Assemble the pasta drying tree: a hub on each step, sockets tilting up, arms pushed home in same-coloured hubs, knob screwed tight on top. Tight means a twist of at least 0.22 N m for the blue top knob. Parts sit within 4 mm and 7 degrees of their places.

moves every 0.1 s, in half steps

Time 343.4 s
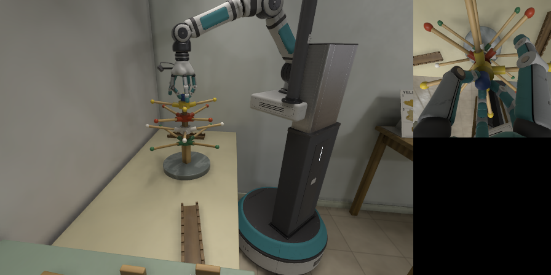C525 R474552474500600500584500554023t500481646i589471645m512517646r489516646l410471645e568459505

Rt500499500m501500500r500501500
Rm501500500r500501500
Rt500500499m501501499
R502500503500494500500t500500499r500501499
R502498503500472500500t500497499m502503499r499503499
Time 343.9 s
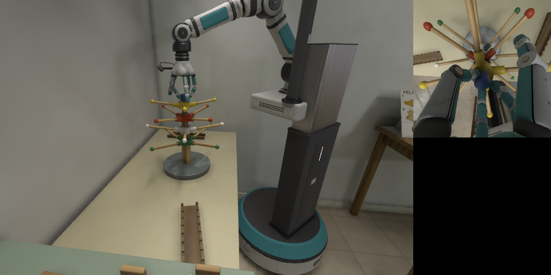C525 R474552475500600500582500557029t500477646i589471645m513518646r487518646l410471645e568459505

R503498501500446500500t500497499m502503500r498504499
R503498501500420500500m501502500
R503498501500400500500t500499500i504499498l496499498
R503498501500392500500t500499501i513496493m500500501r499501501l487496492
R503498501500392500500i516495490m501501501l482494489
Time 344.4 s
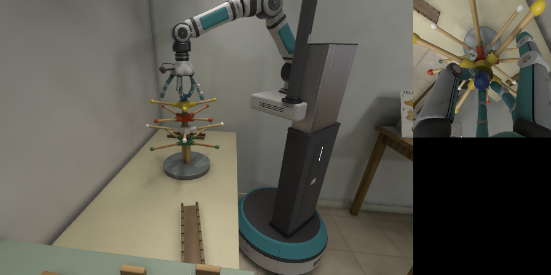C525 R475552475500600500523500597035t500475646i593470643m515521646r485522646l407470643e568459505

R503498501500392500500t500499501i515495490r499500501l483494488
R503498501498392501500i512496491l488496491
R503498501498392501500i509497493
R501498502500392500500
R501498502500392500500i502499498l497499497
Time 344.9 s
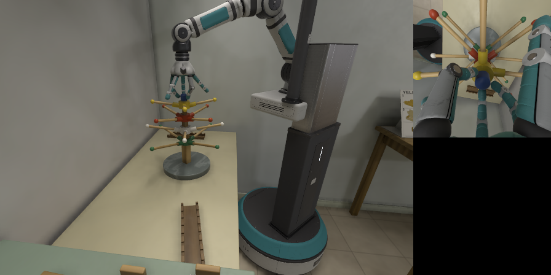C525 R474552475500600500423500564037t500474647i612464630m516521647r484522647l389464631e568459505

R502498499500392500500i501499499
R503498501500392500500
R503498501500390500500l497499497
R503498501500390500500
R503498501500392500500
